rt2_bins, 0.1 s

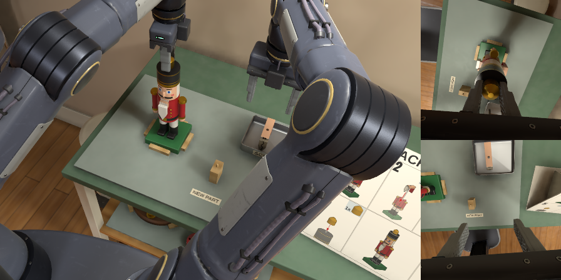R 474 -268 314, 0 0 -100, -14 -99 0, 72. L 560 -27 287, 0 1 -100, 100 0 0, 25. Base. Camera -114 -226 898, 61 7 -79, 21 -97 8

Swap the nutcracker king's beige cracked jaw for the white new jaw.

0 128 128 128 128 128 128 88 128 128 128 128 128 87 255 128 128 128
